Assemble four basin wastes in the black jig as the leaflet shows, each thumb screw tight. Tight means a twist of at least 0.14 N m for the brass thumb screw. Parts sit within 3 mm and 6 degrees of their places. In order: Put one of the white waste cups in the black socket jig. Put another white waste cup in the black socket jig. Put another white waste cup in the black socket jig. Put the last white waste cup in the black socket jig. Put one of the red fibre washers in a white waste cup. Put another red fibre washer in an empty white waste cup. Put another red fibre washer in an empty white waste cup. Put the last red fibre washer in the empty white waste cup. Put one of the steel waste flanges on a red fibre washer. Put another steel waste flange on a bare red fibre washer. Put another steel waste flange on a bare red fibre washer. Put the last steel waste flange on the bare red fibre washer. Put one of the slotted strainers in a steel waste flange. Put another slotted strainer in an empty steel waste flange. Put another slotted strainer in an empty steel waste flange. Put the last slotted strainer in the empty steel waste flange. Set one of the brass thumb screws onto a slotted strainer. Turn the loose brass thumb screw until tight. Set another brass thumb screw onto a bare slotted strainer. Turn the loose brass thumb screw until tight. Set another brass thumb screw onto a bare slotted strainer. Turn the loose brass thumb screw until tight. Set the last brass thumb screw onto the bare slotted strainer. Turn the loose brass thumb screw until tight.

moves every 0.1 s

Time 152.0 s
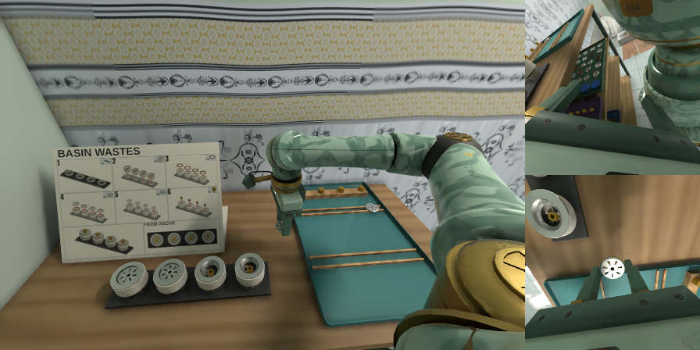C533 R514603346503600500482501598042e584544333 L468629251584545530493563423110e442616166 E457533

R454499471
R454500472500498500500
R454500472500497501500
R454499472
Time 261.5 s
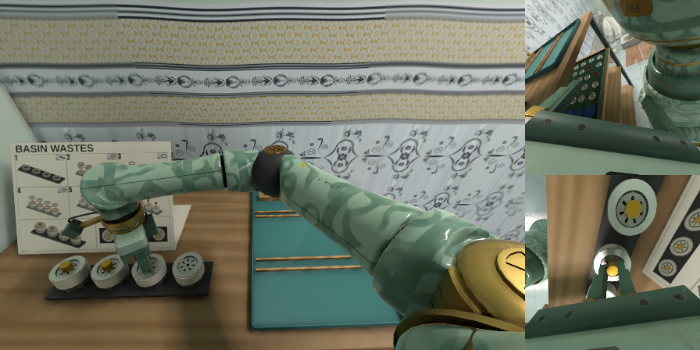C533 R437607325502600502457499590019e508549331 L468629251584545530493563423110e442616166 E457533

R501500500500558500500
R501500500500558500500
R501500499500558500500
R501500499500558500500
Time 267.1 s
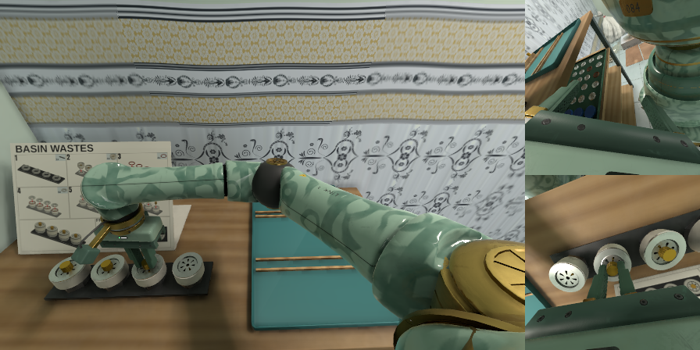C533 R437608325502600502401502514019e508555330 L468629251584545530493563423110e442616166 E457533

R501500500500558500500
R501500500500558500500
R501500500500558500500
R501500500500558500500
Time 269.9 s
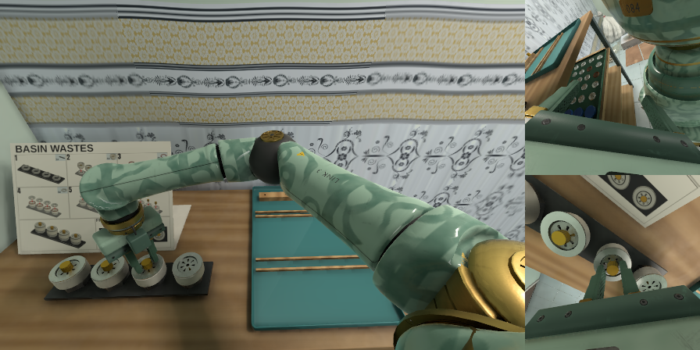C533 R437608325502600502566497575026e508542331 L468629251584545530493563423110e442616166 E457533

R501500500500442500500
R501500500500442500500
R500500500500442500500
R500500500501442500500
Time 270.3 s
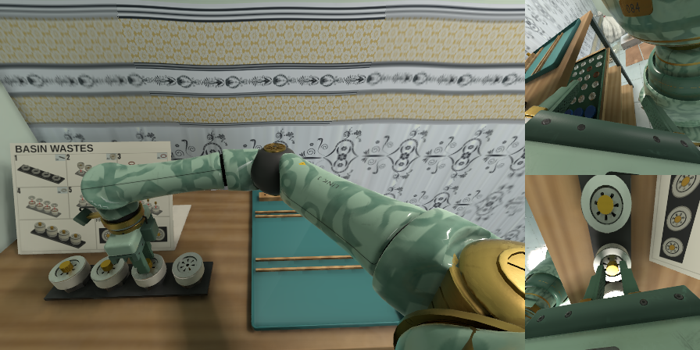C533 R437608325502600501483499599026e508548331 L468629251584545530493563423110e441616166 E457533

R500500499501442500500
R501500499500442500500
R501500500500442500500
R500499500500442500500
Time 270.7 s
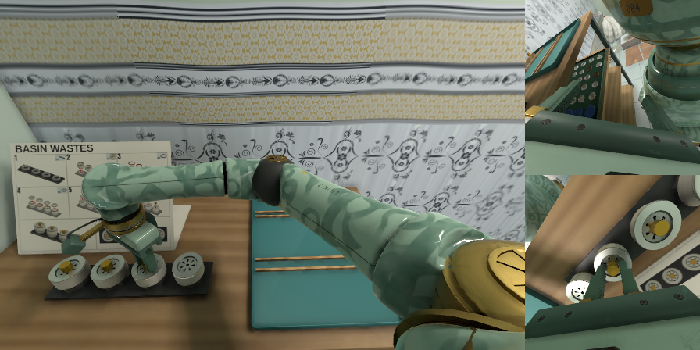C533 R437608325502600502413501550026e509554331 L468629251584545530493563423110e442616166 E457533

R500499500500442500500
R500500500501442500500
R500500499501442500500
R500500499500442500500
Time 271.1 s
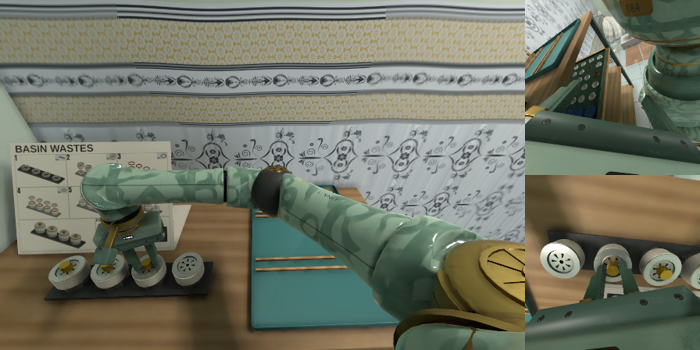C533 R437608324502600502411503454026e508559329 L468629251584545530493563423110e442616166 E457533

R500499500500442500500
R501500500500442500500
R501500499500442500500
R500500500500442500500
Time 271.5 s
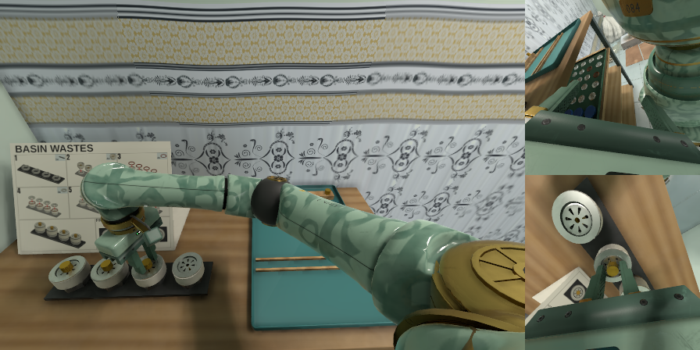C533 R437608324502600502479502402026e508563328 L468629251584545530493563423110e442616166 E457533

R500500500500446500486
R500499500500467500500
R500499499500488500500
hold
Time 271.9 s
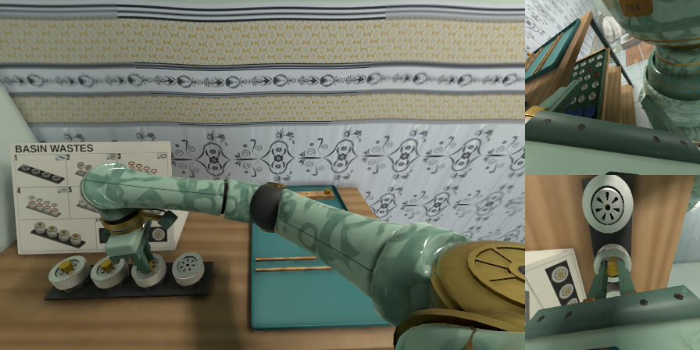C533 R437608324502600502520501402019e507566326 L468629251584545530493563423110e442616166 E457533

R501499500501504500492
R501499500500525500500
R500500500500547500500
R500500500500557500500
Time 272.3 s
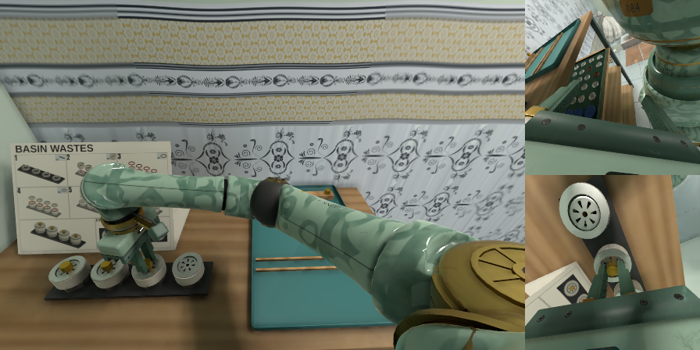C533 R437608324502600502473502404019e507564327 L468629251584545530493563423110e441616166 E457533

R500500500501558500500
R501500500501558500500
R501500500500558500500
R501500500500558500500
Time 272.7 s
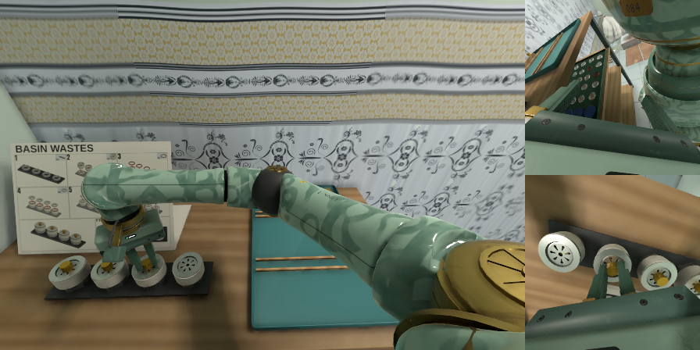C533 R437608324502600501408502460019e508559329 L468629251584545530493563423110e442616166 E457533

R500500500500558500500
R500500500500558500500
R501500500500558500500
R501500500500558500500
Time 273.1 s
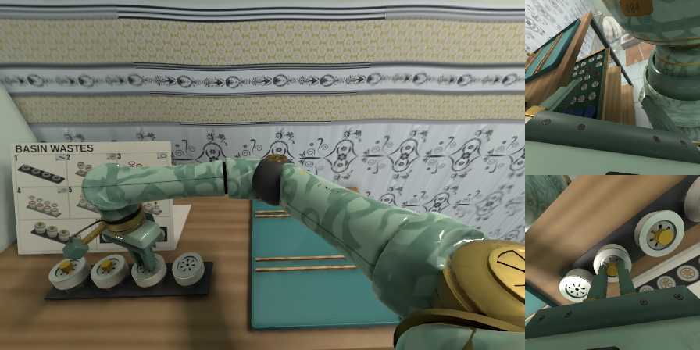C533 R437608325502600502406501535019e509553331 L468629251584545530493563423110e442616166 E457533

R501500500500558500500
R501500500500558499500
R501500500500558499500
R501500500500558500500
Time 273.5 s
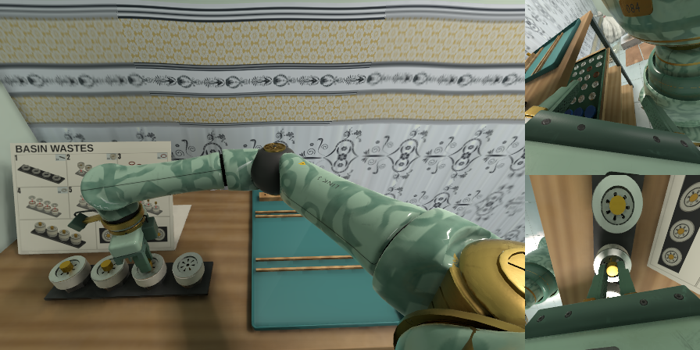C533 R437608325502600502479498598019e508548331 L468629251584545530493563423110e442616166 E457533

R501500500500558500500
R501500500500558500500
R501500499500558500500
R501500499500558500500
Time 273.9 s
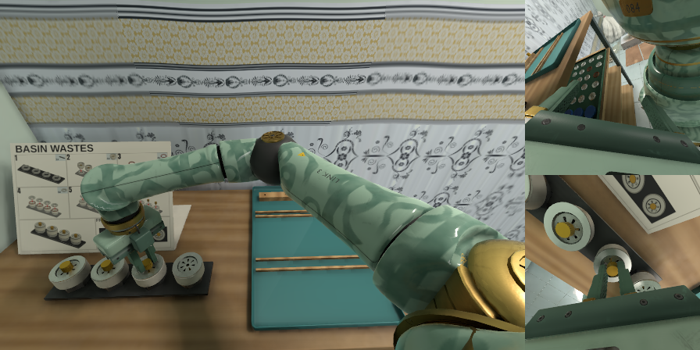C533 R437608325502600502562497578019e508543331 L468629251584545530493563423110e442616166 E457533

R501500499500558500500
R501500499500558500500
R501500499500558500500
R501500499499558500500
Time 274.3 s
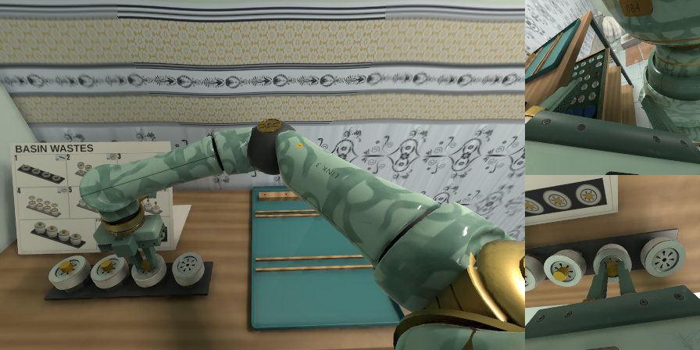C533 R437608325502600502600498502019e507537331 L468629251584545530493563423110e442616166 E457533

R501500499500554500500
R500500499500533500500
R500500499500511500500
hold
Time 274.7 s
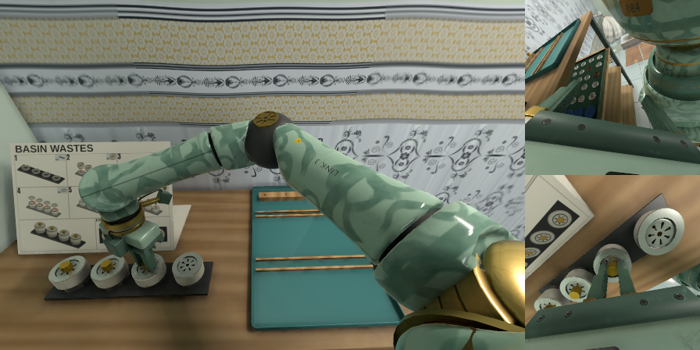C533 R437608325502600502592499462019e506533330 L468629251584545530493563423110e442616166 E457533

R501500499500500500500
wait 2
R500500499500499500510
R500500499500499500507
hold
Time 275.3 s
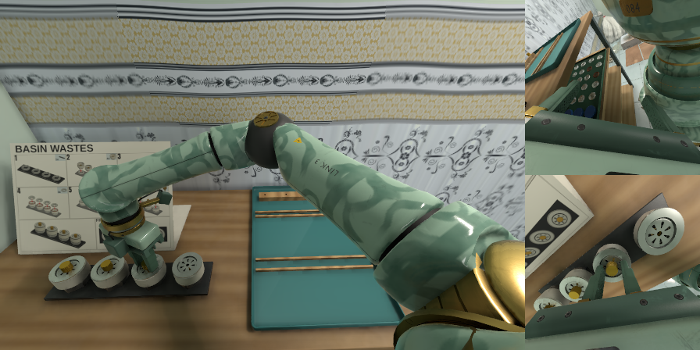C533 R437608325502600502592499462026e506533330 L468629251584545530493563423110e442616166 E457533

hold
R501499500500496500500
R501499500500476499500
R500499500500454499500
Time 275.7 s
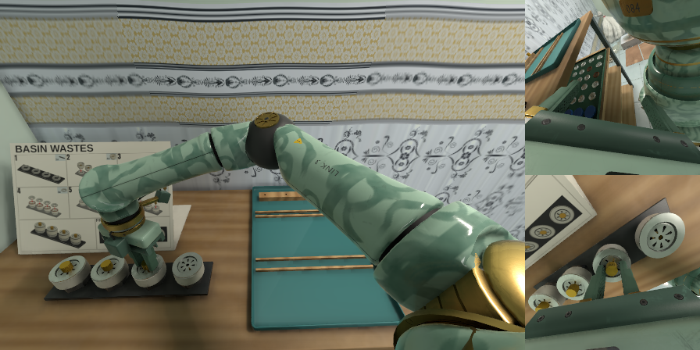C533 R438608325502600502597499477026e506534330 L468629251584545530493563423110e441616166 E457533

R500499500500444500500
R500500500500442500500
R500500500500441500500
R500500500500442500500
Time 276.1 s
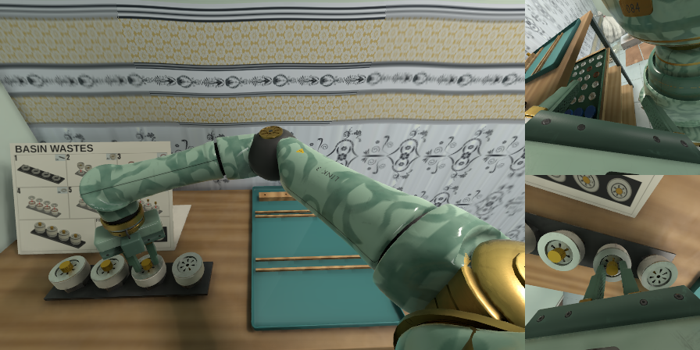C533 R437608325502600502580497559026e507541331 L468629251584545530493563423110e442616166 E457533

R501500499500442499500
R501500500500442499500
R500499500500442500500
R500500500500442500500
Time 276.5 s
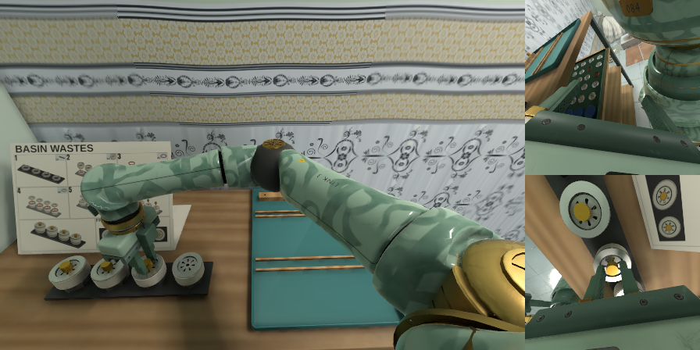C533 R437608325502600502516498599026e508547331 L468629251584545530493563423110e442616166 E457533

R500500499500442500500
R500500499500442500500
R501500500501442500500
R501500500501442500500
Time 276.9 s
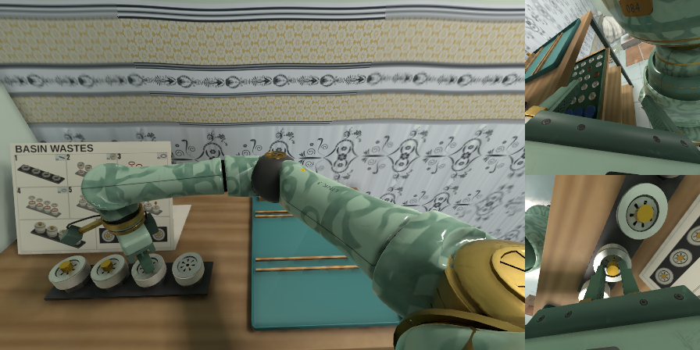C533 R437608325502600502426500567026e508552331 L468629251584545530493563423110e442616166 E457533

R500499500500442500500
R500499500500442500500
R500500499500442500500
R500500499500442500500
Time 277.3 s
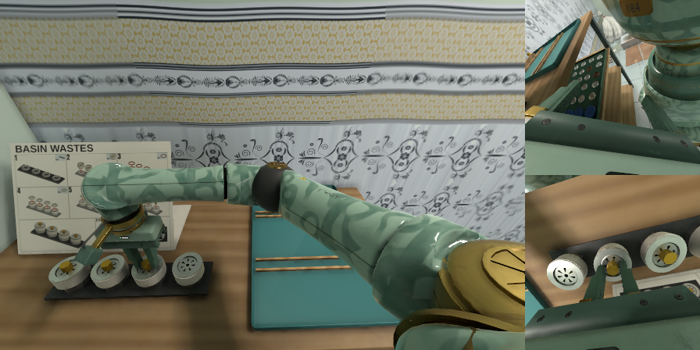C533 R437608324502600502401502486026e508557330 L468629251584545530493563423110e442616166 E457533

R500500500500442500500
R500499500501442500500
R501500499501442500500
R501500499500442500500
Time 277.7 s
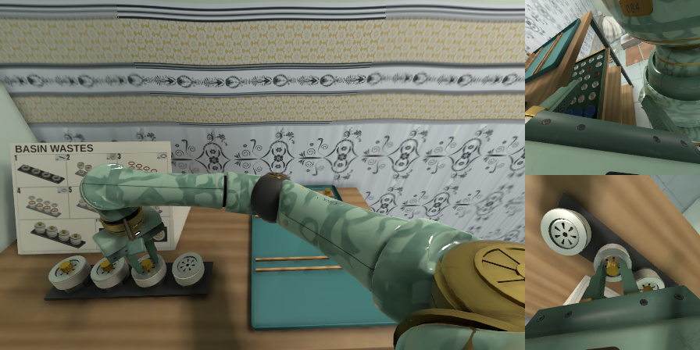C533 R437608324502600502448503414026e508562328 L468629251584545530493563423110e442616166 E457533

R500500500500442500500
R500500500500446500484
R500499500500467500500
R501499499500489500500
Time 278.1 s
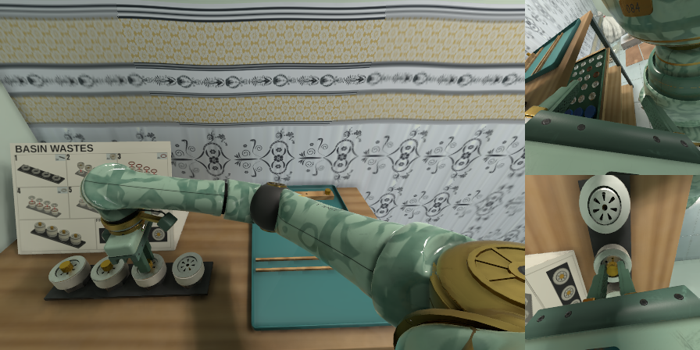C533 R437608324502600502518502402019e507566326 L468629251584545530493563423110e442616166 E457533

R500499499500498500500
R500499500500504500500
R500499500500525500500
R501500500500547500500
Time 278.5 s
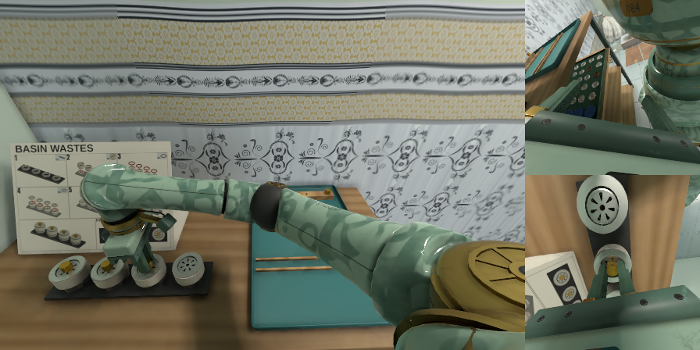C533 R437608324502600502513502401019e507565327 L468629251584545530493563423110e442616166 E457533

R501500500500556500500
R500500500500558500500
R500500500500558500500
R501500500500558500500
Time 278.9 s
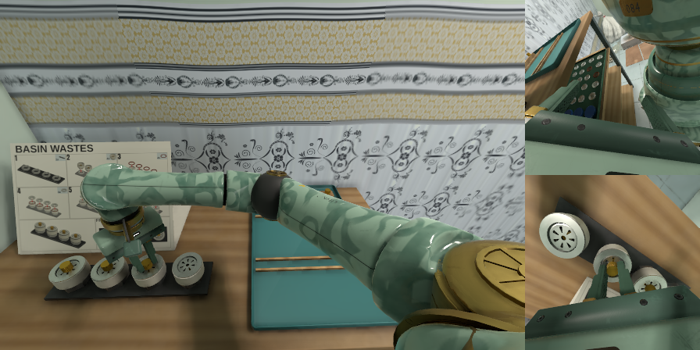C533 R437608324502600502427503432019e508560329 L468629251584545530493563423110e441616166 E457533

R501500500500558500500
R501500500500558500500
R500500500500558500500
R500500500500558500500
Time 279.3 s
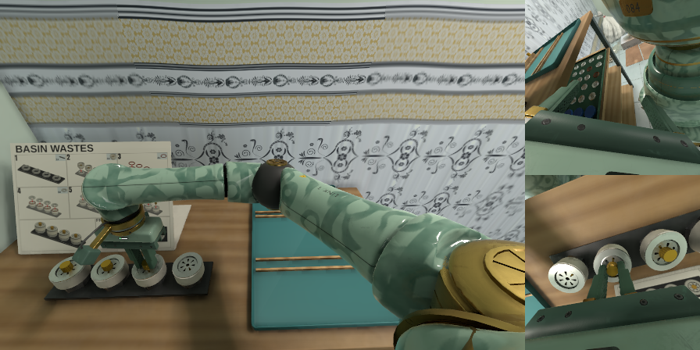C533 R437608325502600502401502514019e508555330 L468629251584545530493563423110e442616166 E457533

R501500500500559500500
R501500500500559500500
R501500500500558500500
R501500500500558500500
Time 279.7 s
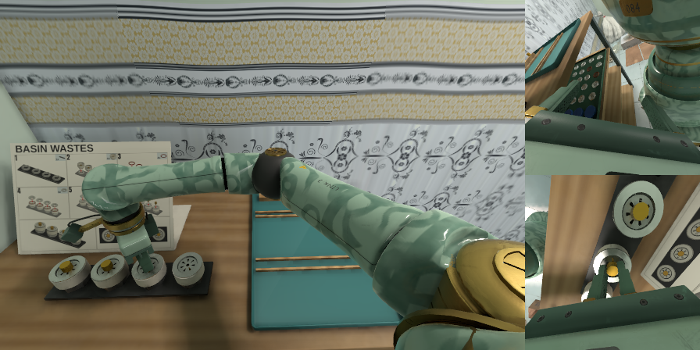C533 R437608325502600502448499586019e509550331 L468629251584545530493563423110e442616166 E457533

R501500500500558499500
R501500500500558499500
R501500500500558500500
R501500499500558500500
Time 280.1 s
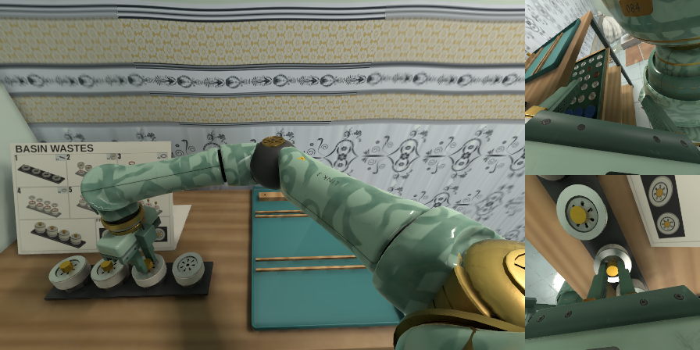C533 R437608325502600502533498594019e508544331 L468629251584545530493563423110e442616166 E457533

R501500499500559500500
R501500499500556500500
R501500499500540500500
R501499500500524500500
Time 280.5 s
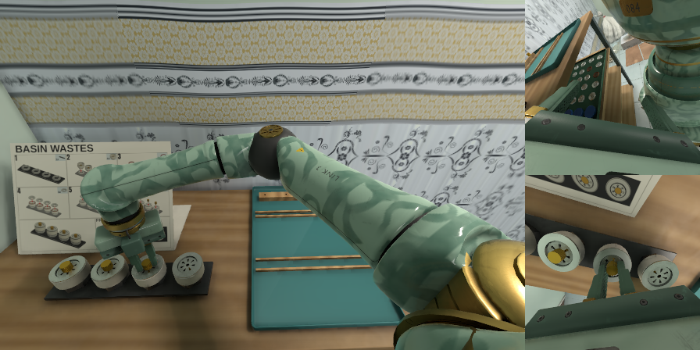C533 R437608325502600502590498545019e507539331 L468629251584545530493563423110e442616166 E457533

R500499500500514500500
R500499500500509500500
hold
hold
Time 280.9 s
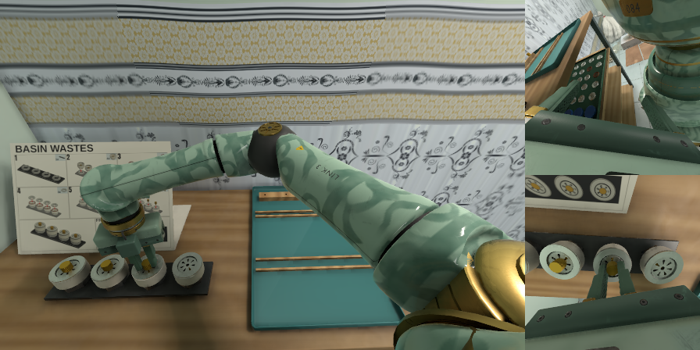C533 R437608325502600502595498531019e507538331 L468629251584545530493563423110e442616166 E457533

R501499500500501500510
hold
hold
hold
R500498500
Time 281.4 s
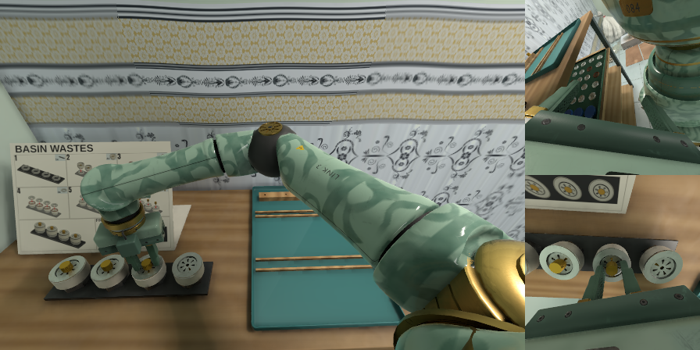C533 R438608325502600502595498530029e507538331 L468629251584545530493563423110e442616166 E457533

R502487501
R507477504
R523481514500499500500
R538492524
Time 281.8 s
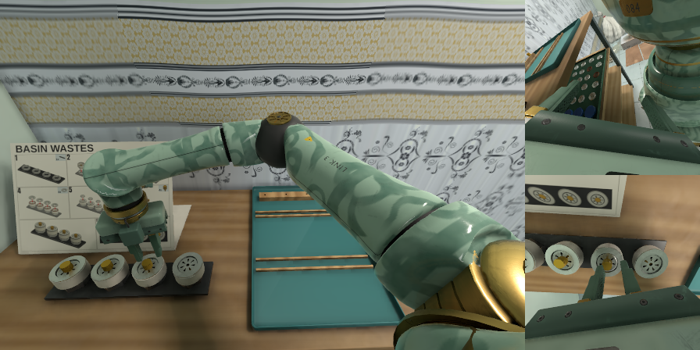C533 R442601328502600502595498531029e513534334 L468629251584545530493563423110e442616166 E457533

R545498529500499500500
R547501529500499499500
R547502529500499499500
R547503530500499499500
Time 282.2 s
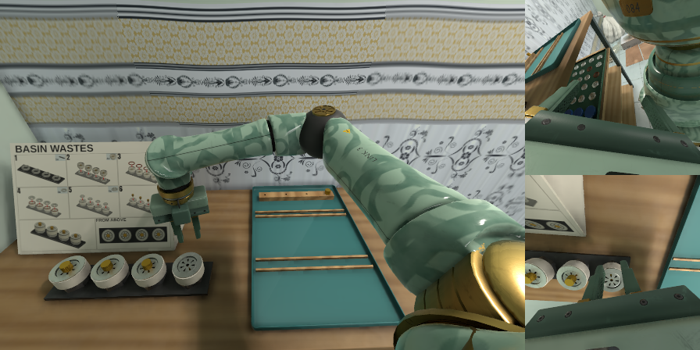C533 R462601340502600501595498532029e533534341 L468629251584545530493563423110e442616166 E457533

R547503530500499499500
R547502529500499499500
R547501529500499500500
R546500529500499500500
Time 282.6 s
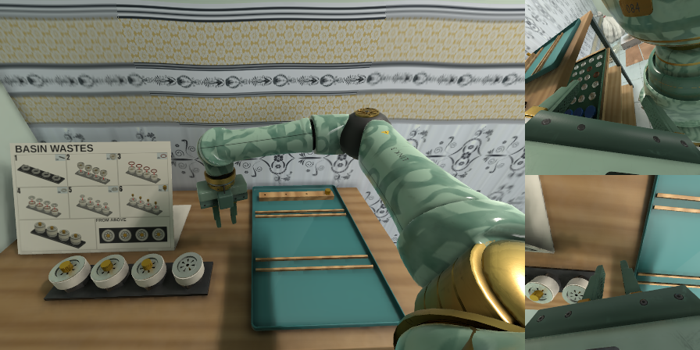C533 R482602353502600501594498533029e553536342 L468629251584545530493563423110e442616166 E457533

R546500529500499499500
R546501529500499499500
R546502529500499499500
R546503529500499499500
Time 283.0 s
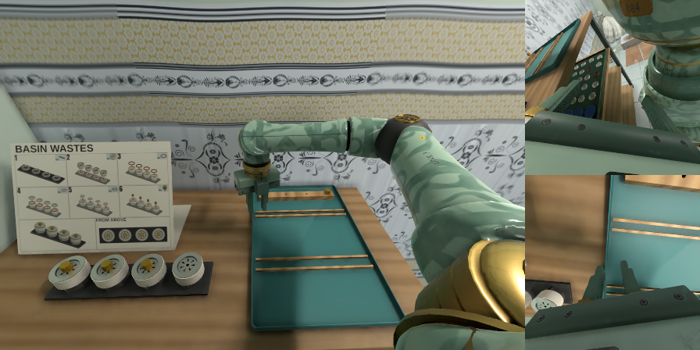C533 R503603365502600500594498535029e569538339 L468629251584545530493563423110e441616166 E457533

R546503529500499500500
R546503529500499500500
R546503529
R545502529501499499500
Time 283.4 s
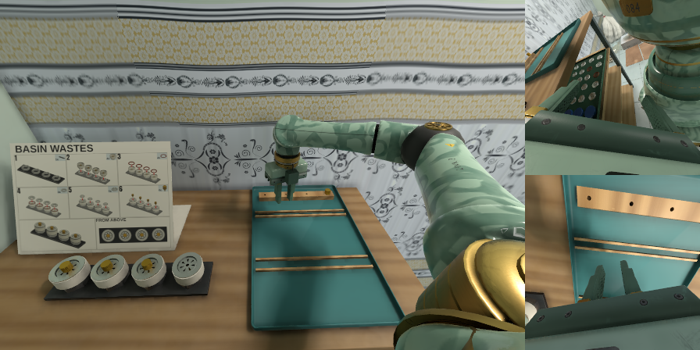C533 R523604377502600499593499537029e580540335 L468629251584545530493563423110e441616166 E457533

R545502529
R546502529
R546502529
R545502529
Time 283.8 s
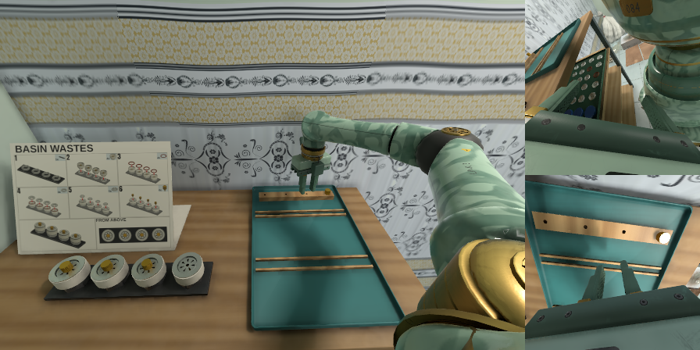C533 R543605390502600499593498538029e585542333 L468629251584545530493563423110e441616166 E457533

R545501529
R543502528
R533507521
R520511513
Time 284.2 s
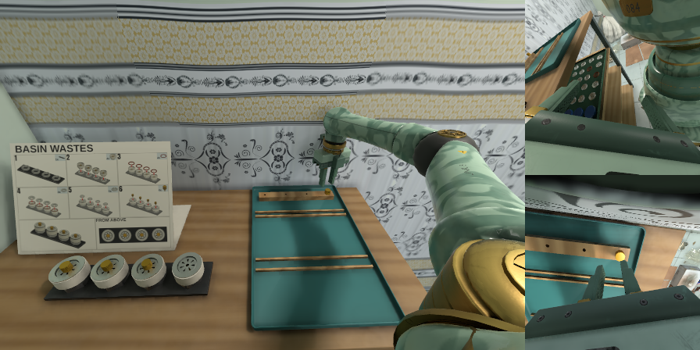C533 R561607400502600498593499537029e584543333 L468629251584545530493563423110e441616166 E457533

R509507507
R503502502
hold
hold
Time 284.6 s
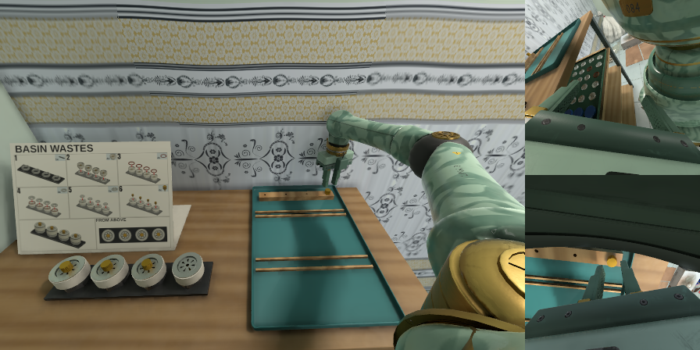C533 R564609402502600499593498537029e583544334 L468629251584545530493563423110e441616166 E457533

R499509500
R499518500e495501503
R500518500e496503502
R500512500e497503502
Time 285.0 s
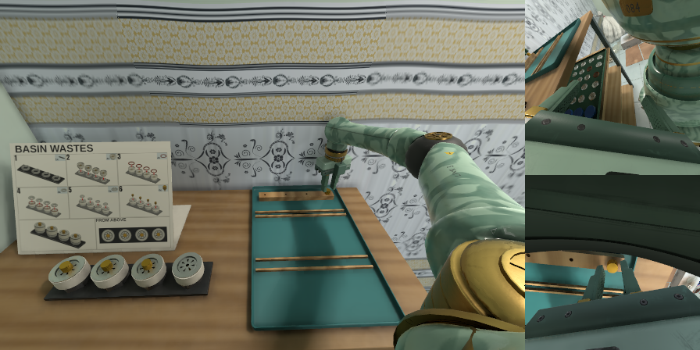C533 R563615402503600499593498537029e582545334 L468629251584545530493563423110e442616166 E457533

R500507499
hold
hold
hold
R501499500500500500484
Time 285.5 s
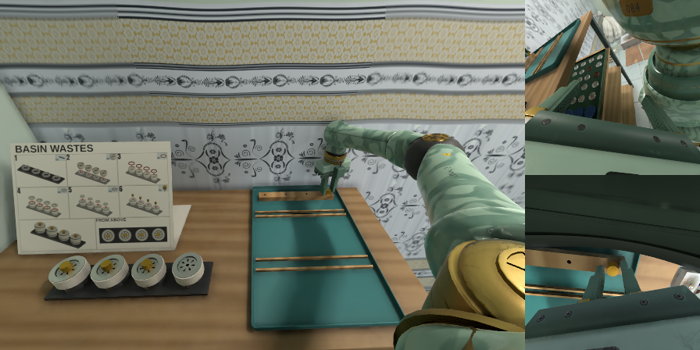C533 R563617402503600499593498537029e581545335 L468629251584545530493563423110e441616166 E457533

hold
R500500499
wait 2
R500500500500500500492
hold
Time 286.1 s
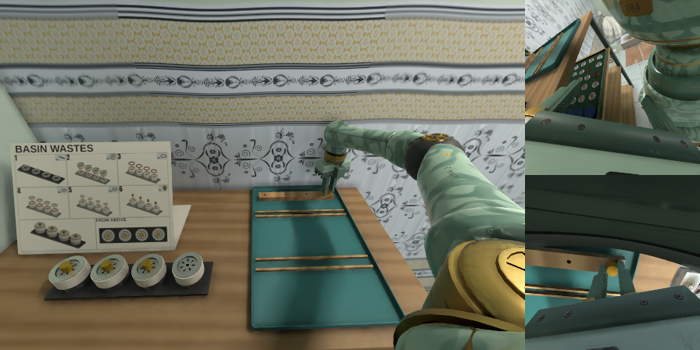C533 R563617402503600499593498537019e582545335 L468629251584545530493563423110e441616166 E457533

hold
hold
R500488500
R498476498
R487471489
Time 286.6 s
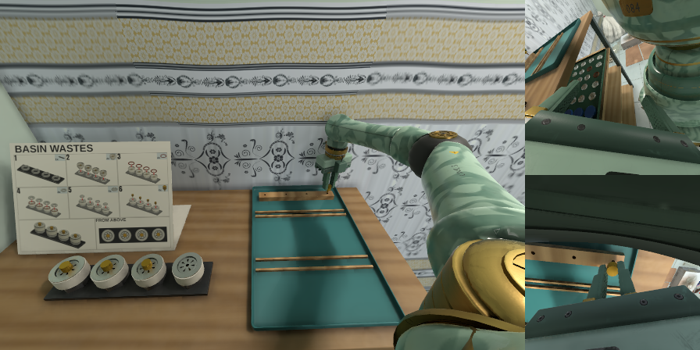C533 R562610401503600499593498537019e583544334 L468629251584545530493563423110e441616166 E457533

R474473480
R465481473
R460491468
R457497466
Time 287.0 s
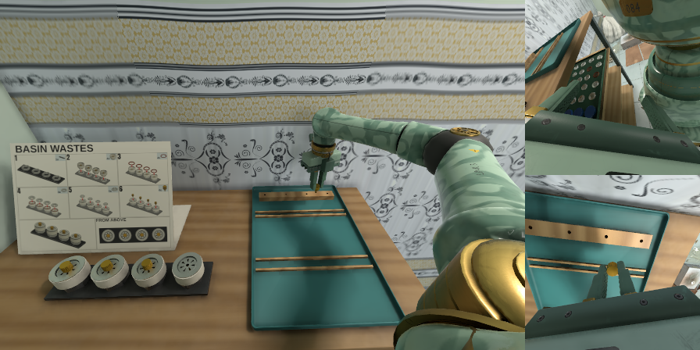C533 R547604390503600500593497537019e588541332 L468629251584545529493563423110e441616166 E457533

R457498466499498501500
R459498468499485501500
R462498470499470500500
R466498473499457500500
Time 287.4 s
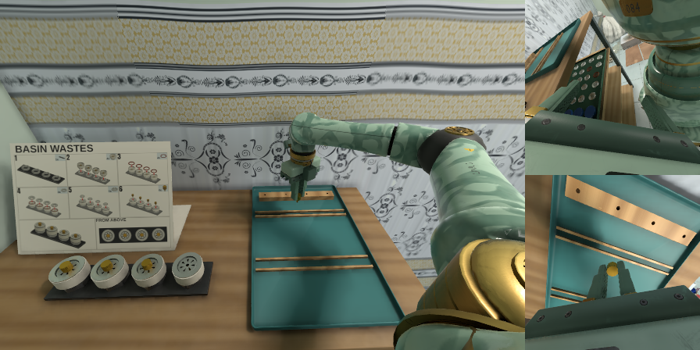C533 R529603377503600500577498564019e586541333 L468629251584545530493563423110e441616166 E457533

R470498476499449500500e490498505
R472498478499445500500e488498506
R472497478500445500500e488499506
R472497478500445500500
